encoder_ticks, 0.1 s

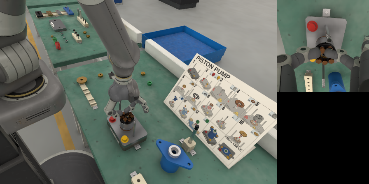R joints 70 21 39 142 -40 29 -2, 336 -180 110, 0 -1 -100, 99 -14 0, 7, tips 0 -17 158, 30 102 174, 0 13 160, -30 95 176. Torso joints 841. Base. Camera 49 -566 665, 51 54 -67, 77 -64 6
2845,2283,2497,3665,1592,2377,2028,7,0,-17,158,30,102,174,0,13,160,-30,95,176,841,0,0,2048

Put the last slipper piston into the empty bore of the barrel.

2843,2285,2493,3664,1589,2375,2031,10,0,-19,158,30,103,174,0,15,160,-30,95,176,841,0,0,2048
